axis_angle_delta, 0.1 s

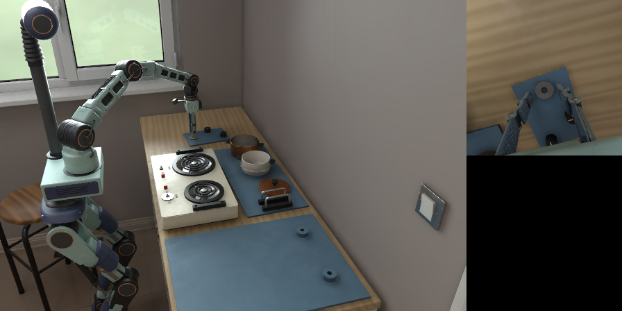R 545 388 48, 0 0 -100, -1 100 0, 60. Base. Camera 268 -1572 1009, 21 84 -49, 97 -25 0

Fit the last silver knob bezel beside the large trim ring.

position: 0.0 0.1 -1.1
base: 0.0 0.0 0.0
